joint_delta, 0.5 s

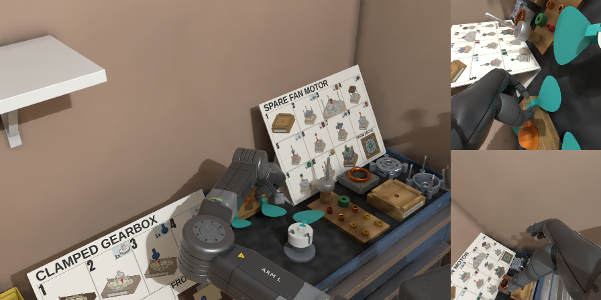R joints 20 111 49 133 -92 92 -40, 330 -308 376, 83 35 -43, 38 -92 -1, 96, tips 15 -12 123, 21 106 124, 4 106 125, -13 107 122, -28 104 102. L joints 110 39 -104 83 104 -45 -39, 618 143 60, 39 12 -91, -31 95 0, 9, tips 15 -30 124, 16 -65 125, 6 -43 73, -10 -40 65, -22 -39 59. Torso joints 264. Base. Camera -369 597 886, 80 -28 -53, -35 -94 -3

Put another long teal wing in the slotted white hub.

L489503495509482516508505t499504501i499497501m500500500r500500501l500500500 B500500500
